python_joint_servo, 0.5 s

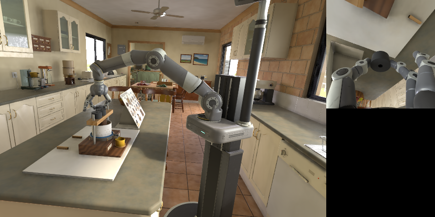R joints 29 50 -21 59 -18 76 -54, 593 -519 1099, -4 -26 -97, 98 -18 1, 46, tips 0 -36 175, 30 95 176, 0 33 178, -30 95 176. Torso joints 837. Base. Camera 793 796 1426, -46 -85 -24, -89 46 5
arm.servo_j([0.507, 0.876, -0.363, 1.029, -0.313, 1.326, -0.940])
arm.gripper.move(0.046)
arm.move_thumb(0.000, -0.036, 0.175)
arm.move_index(0.030, 0.095, 0.176)
arm.move_middle(0.000, 0.033, 0.178)
arm.move_ring(-0.030, 0.095, 0.176)
torso.move(0.837)
base.move(0.000, 0.000, 0.000)

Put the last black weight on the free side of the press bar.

arm.servo_j([0.326, 0.656, -0.409, 1.213, -0.394, 1.415, -0.869])
arm.gripper.move(0.031)
arm.move_thumb(0.000, -0.012, 0.168)
arm.move_middle(0.000, -0.003, 0.164)
